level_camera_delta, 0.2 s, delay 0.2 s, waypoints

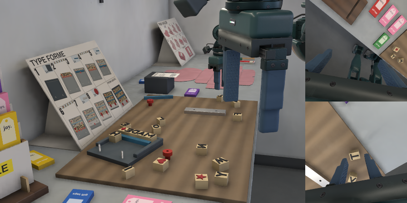R 259 355 1326, 1 100 1, 68 -1 73, 40. L 118 142 425, 0 100 0, -14 0 99, 110. Base. Camera 430, -1 30 95, 100 3 0

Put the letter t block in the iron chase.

R497535495 L500500500500501500500 B500500500
